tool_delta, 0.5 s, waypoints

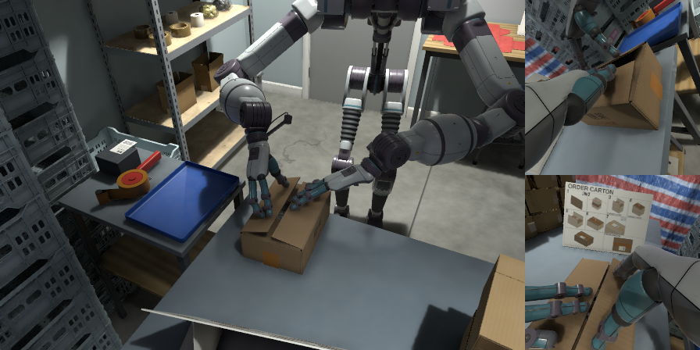R -2 770 873, 36 91 -21, -42 -4 -91, 119, tips 23 -15 151, 30 126 155, 5 131 154. L 167 837 877, -19 97 -16, 96 22 17, 35, tips 73 -128 92, 37 -177 119, 6 -189 127. Base. Camera 913, -3 62 79, 100 5 0

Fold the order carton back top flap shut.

R496498521497499498500t499503500i501505498m500499500 L516484516499500498498t499500500i500502502m500500501 B500500500
